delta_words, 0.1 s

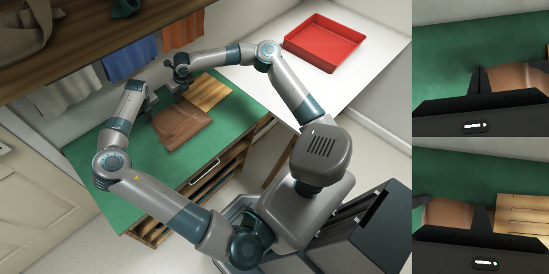R -139 887 757, -18 98 7, 74 9 67, 0. L -268 887 645, -5 98 19, 74 -9 67, 2. Base. Camera 903, 0 85 52, 100 0 0

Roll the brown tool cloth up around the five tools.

R right 1 up 2 tipaway 1 ccw 1 tipright 2 open 31 L right 1 down 3 away 1 tipaway 0 close 2 B500500500
